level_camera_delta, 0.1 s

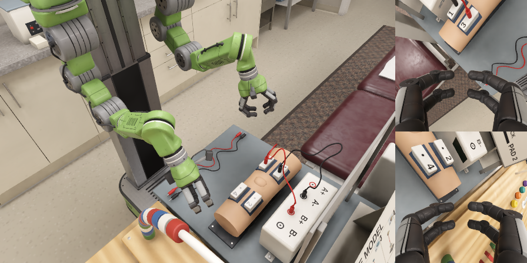R -29 667 385, 41 82 -40, 15 -49 -86, 22, tips 18 -19 131, 18 19 131, -18 19 131, -18 -19 131. L 178 629 716, 31 94 -14, -95 32 6, 22, tips 19 19 130, 18 -19 130, -18 -19 131, -18 19 130. Base. Camera 1566, -5 70 71, 100 7 0

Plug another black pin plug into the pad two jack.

R500500500500500500499t500500500i500500500m500499500r500501500 L489519533524511506499t500500500i500500500m500500500r500500500 B500500500
